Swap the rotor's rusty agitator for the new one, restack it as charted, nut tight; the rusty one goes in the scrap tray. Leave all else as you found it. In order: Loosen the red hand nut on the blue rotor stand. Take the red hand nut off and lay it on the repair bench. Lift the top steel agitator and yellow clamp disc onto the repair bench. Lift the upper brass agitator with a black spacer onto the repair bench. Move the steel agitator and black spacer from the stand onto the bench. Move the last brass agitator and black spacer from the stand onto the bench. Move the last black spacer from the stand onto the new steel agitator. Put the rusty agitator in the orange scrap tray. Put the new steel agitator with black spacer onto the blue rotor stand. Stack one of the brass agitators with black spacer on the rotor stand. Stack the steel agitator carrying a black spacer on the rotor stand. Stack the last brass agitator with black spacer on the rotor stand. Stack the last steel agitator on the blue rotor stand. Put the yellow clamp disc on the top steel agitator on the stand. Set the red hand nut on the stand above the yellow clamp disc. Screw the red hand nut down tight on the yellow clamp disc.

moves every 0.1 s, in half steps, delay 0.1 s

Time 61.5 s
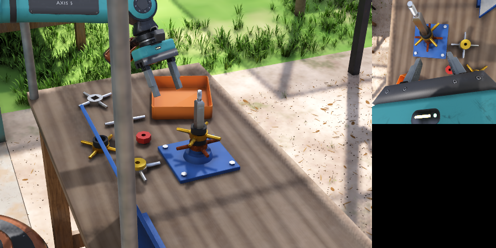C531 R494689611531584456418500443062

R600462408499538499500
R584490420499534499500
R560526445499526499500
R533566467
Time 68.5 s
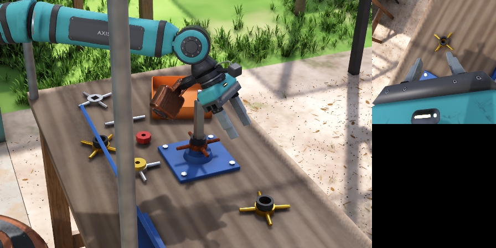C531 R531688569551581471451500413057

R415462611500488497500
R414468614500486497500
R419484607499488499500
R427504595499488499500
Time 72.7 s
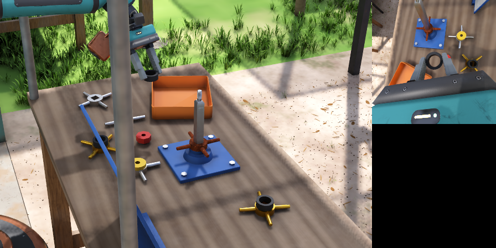C531 R475688631537579451420501440040

R394552597501542501500
R394552597501542501500
R394552597501542501500
R393554596501542501500
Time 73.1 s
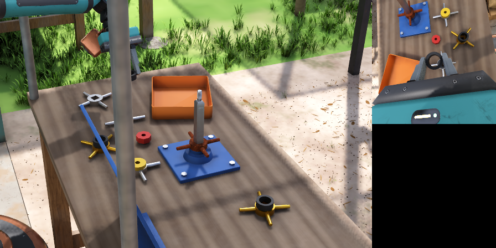C531 R458697647525579444408501460040

R394556595501542501500
R394560595501542501500
R398568593500542503500
R404574588500542503500
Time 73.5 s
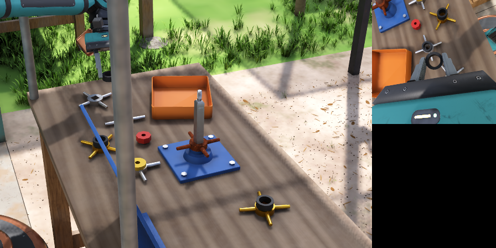C531 R442706663512579440402501482040

R422576572501536501500
R441570551501530501500
R465550530503520503500
R482530513
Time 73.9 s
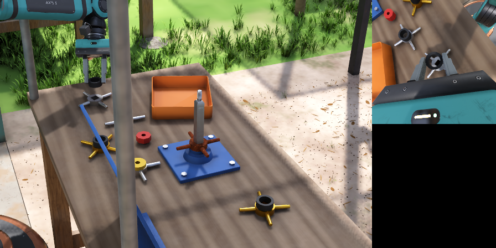C531 R432718673500579439400500501040

hold
hold
hold
hold
hold
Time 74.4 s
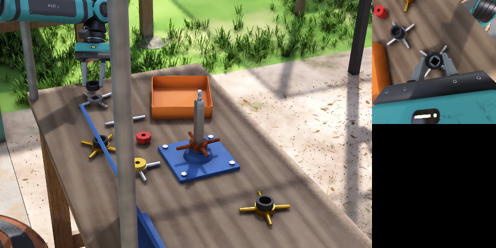C531 R431719673499580440400500502040

hold
R500496497
hold
R499496496
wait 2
R502516496499502499500
R503532494
R505544493
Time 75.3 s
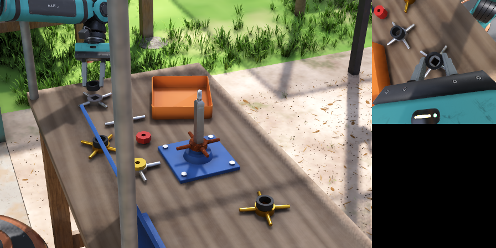C531 R431720673499580440400500502040

R502542493
R499530496
R497516497
R499506499
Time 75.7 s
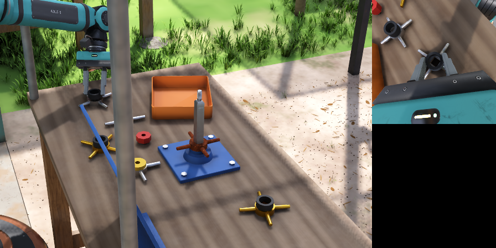C531 R432727672499579439400500503040

hold
hold
R500500497500500500514
hold
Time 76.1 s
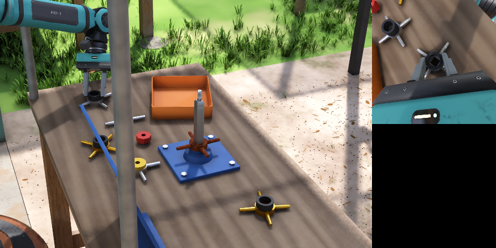C531 R432727672499579439400500503052

hold
hold
R499492499
R500468497501498499500
R506438492501492499500
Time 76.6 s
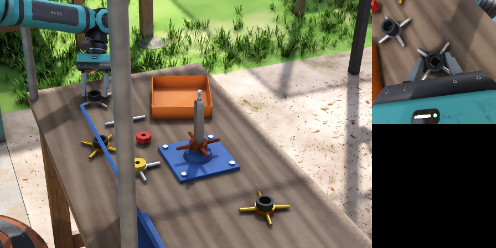C531 R432727672499579439400500503054

R527412473501480499500
R550400448500470500503
R574404427500462500500
R589414413500458500500
